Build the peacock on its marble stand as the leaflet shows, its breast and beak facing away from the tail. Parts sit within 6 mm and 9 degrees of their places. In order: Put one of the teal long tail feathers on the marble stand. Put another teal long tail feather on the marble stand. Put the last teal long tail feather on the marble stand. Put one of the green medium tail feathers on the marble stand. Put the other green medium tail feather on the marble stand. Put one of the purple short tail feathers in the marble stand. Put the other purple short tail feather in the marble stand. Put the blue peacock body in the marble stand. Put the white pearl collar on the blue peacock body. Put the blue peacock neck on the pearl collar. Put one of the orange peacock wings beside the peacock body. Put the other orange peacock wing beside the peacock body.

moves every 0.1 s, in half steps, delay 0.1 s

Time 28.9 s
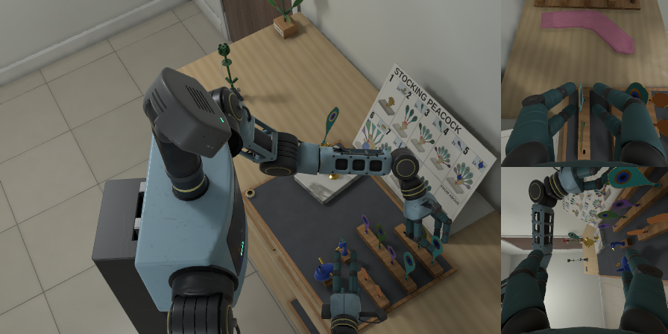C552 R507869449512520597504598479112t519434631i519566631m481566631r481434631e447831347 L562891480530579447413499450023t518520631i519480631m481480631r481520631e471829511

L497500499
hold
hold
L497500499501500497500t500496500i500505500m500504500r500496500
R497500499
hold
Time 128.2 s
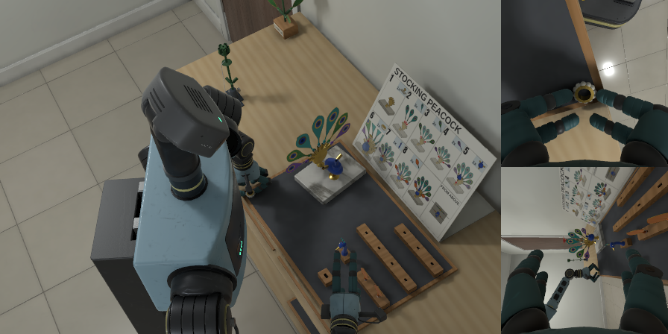C552 R506869449512520597504598479112t519434631i519566631m481566631r481434631e447831347 L440922554501600500401501483026t519521609i519479609m481487609r481513609e401822506

Lm500505500r500495500
Lm500505500r500495500
Lm500505500r500495500
Lm500503500r500497500
Lt500498498i500503498m500501498r500499498
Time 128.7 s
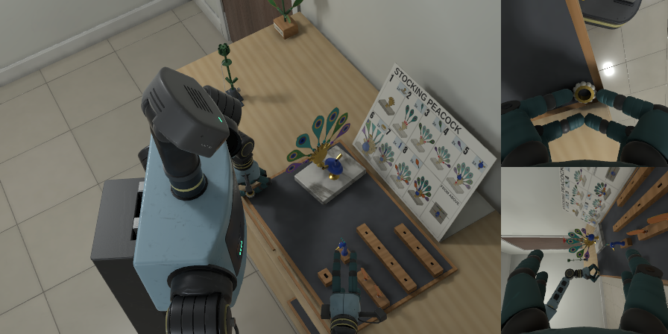C552 R506869449512520597504598479112t519434631i519566631m481566631r481434631e447831347 L440922554501600500401501483026t519521609i519479609m481493609r481507609e401822506

Lt500496498i500505498m500502497r500498497
hold
Li500505498m500503498r500497498
hold
hold
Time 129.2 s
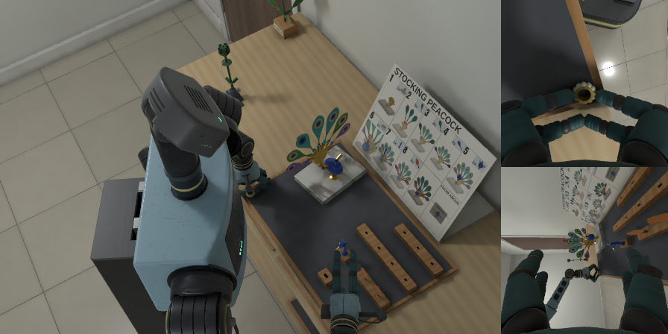C552 R506869449512520597504598479112t519434631i519566631m481566631r481434631e447831347 L440922554501600500401501483024t519520608i519480609m481494608r481506608e401822506

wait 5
L500500500
hold
hold
L500500500
hold
hold
L499490498
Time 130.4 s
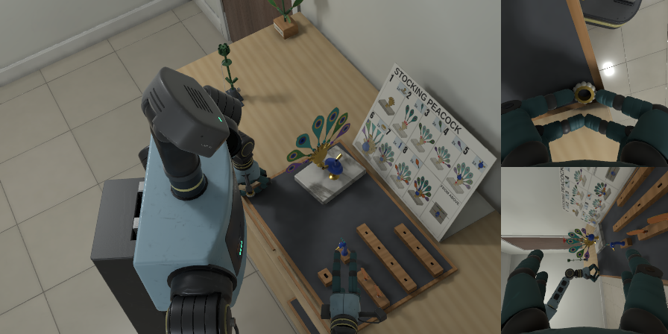C552 R506869449512520597504598479112t519434631i519566631m481566631r481434631e447831347 L440923554501600500401501483024t519520608i519480609m481494608r481506608e401822506

L499476498
L500456500
L501438502500498500500
L502418508
L506400511500496500500e467472494
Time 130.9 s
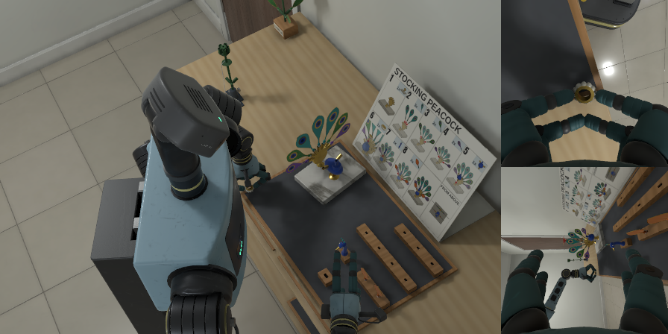C552 R506869449511520597504598479112t519434631i519566631m481566631r481434631e447831347 L440913554501600500402501482024t519520608i519480609m481494608r481506608e397819505

L510384520500494500500
L515374527497492499500
L522370537495488497500e495492510
L526372544492484496500e509504520
L535376552487480492500e520510538
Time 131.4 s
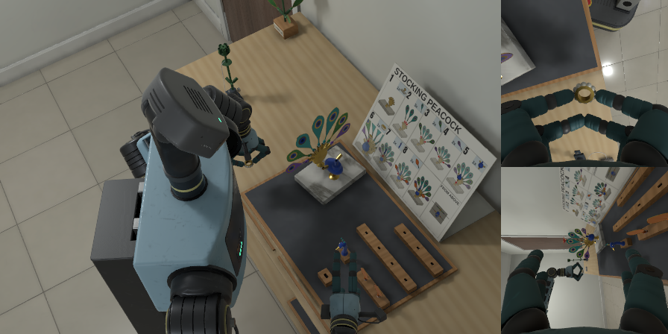C552 R506869449512520597504598479112t519434631i519566631m481566631r481434631e447832347 L444888560502600498403502475023t519520608i519480609m481494608r481506608e393815507

L543380556482478489500
L553384561476474483500
L562390562473472479500e540496586
L571396559474470477500e547496588
L581400556476468478500e552494584
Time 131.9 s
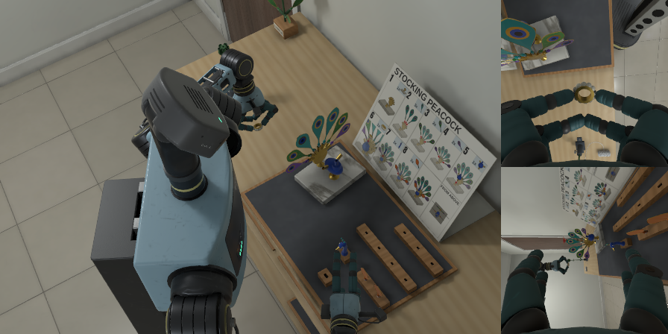C552 R506869449512520597504598479112t519434631i519566631m481566631r481434631e447831347 L455864572515598484410507457023t519520608i519480609m481494608r481506608e400815521

L591408551484468482500e552490578
L597414543492466488500e545478576
L604426532502464499500e537468572
L607436519510464512500e542468568
L600450506517466520500e549470562
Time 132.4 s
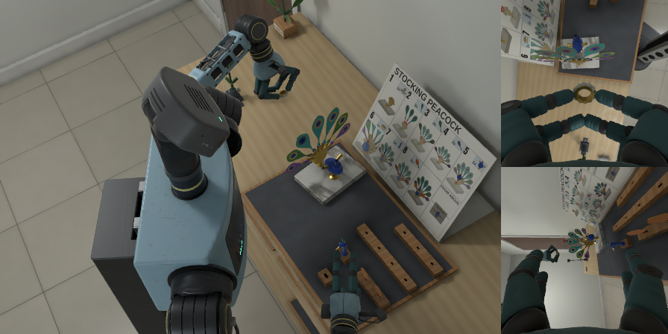C552 R506869449512520597504598479112t519434631i519566631m481566631r481434631e447832347 L476848581524596484423508436023t519520608i519480609m481494608r481506608e410811537

L592462494521468527500
L583474484520470529500
L581482477520470531500e561456561
L578496463515470529500e561446561
L576510449512470524500e565450553
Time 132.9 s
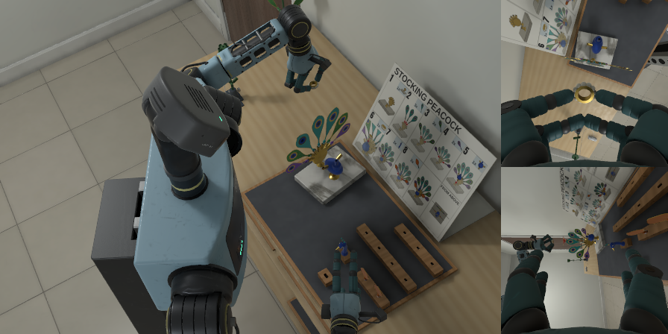C552 R507869449512520597504598479112t519434631i519566631m481566631r481434631e447831347 L494843578504600501438503422023t519520608i519480609m481494608r481506608e422803550

L567532433507476515500e553470534
L553554422504482507500
L532580421
L514602424
L499618435
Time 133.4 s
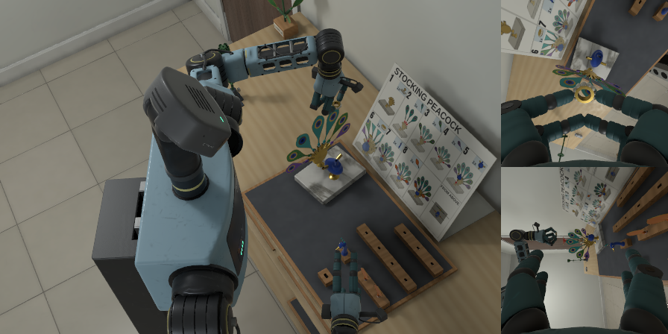C552 R507869449512520597504598479112t519434631i519566631m481566631r481434631e447832347 L504855564496600505448502415023t519520608i519480609m481494608r481506608e430800553

L492626448
L488628462
L487626473
L488612483499500498500
L490596488e507528483
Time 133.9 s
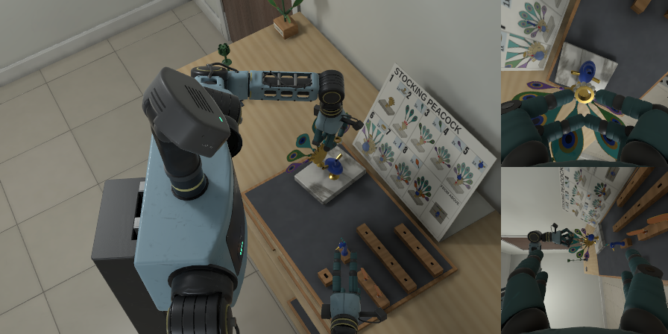C552 R507869449512520597504598479112t519434631i519566631m481566631r481434631e447832347 L503881557496600505448502415023t519520608i519480609m481494608r481506608e431807549

L492574494
L492554496
L495532497
hold
hold
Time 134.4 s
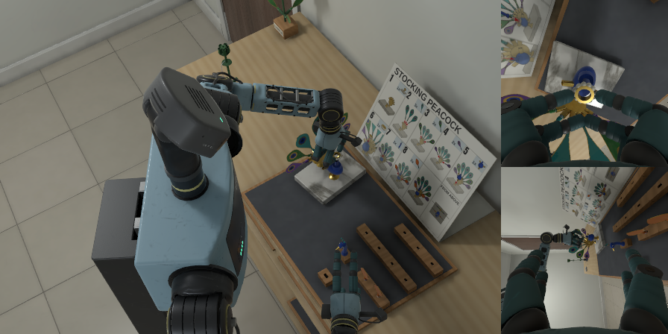C552 R507869449512520597504598479112t519434631i519566631m481566631r481434631e447832347 L502892557496600505448502415023t519520608i519480609m481494608r481506608e432811547

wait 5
L497498497
hold
Lt500498500i500505497
hold
hold
L497502497
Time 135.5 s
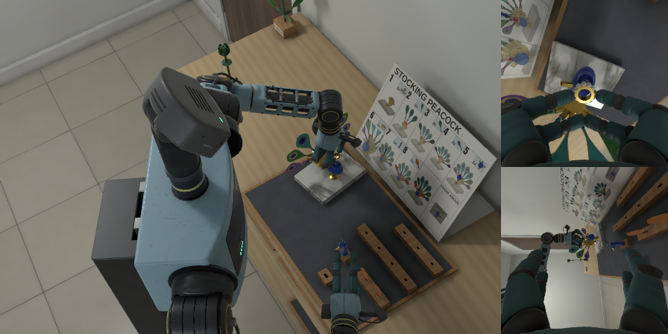C552 R507869449511520597504598479112t519434631i519566631m481566631r481434631e447832347 L502892556497600505448502415023t519520609i519481608m481494608r481506608e432811547

L497506497
L497508497
L497510497
L497510497
L497510499
